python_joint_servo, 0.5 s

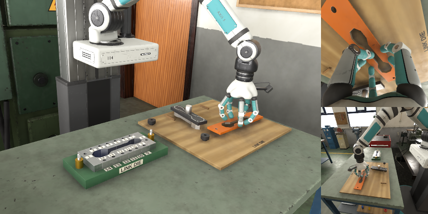R joints -20 48 88 0 44 110, 627 205 42, 0 0 -100, -2 -100 0, 51, tips 0 -15 139, 32 -7 146, 32 28 145, -33 28 145, -32 -8 146. Torso joints 741. Base. Camera 1150 -684 457, -68 64 -36, 67 74 6
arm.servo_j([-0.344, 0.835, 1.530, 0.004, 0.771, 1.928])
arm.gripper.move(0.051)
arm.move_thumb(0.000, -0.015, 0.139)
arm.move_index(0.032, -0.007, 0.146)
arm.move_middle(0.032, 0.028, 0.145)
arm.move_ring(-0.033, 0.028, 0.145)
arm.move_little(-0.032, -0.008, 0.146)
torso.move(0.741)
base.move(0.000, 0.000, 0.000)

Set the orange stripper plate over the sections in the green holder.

arm.servo_j([-0.341, 0.796, 1.540, 0.005, 0.799, 1.924])
arm.gripper.move(0.038)
arm.move_thumb(0.000, -0.017, 0.140)
arm.move_index(0.008, -0.003, 0.135)
arm.move_middle(0.019, 0.027, 0.143)
arm.move_ring(-0.019, 0.026, 0.142)
arm.move_little(-0.009, -0.003, 0.135)
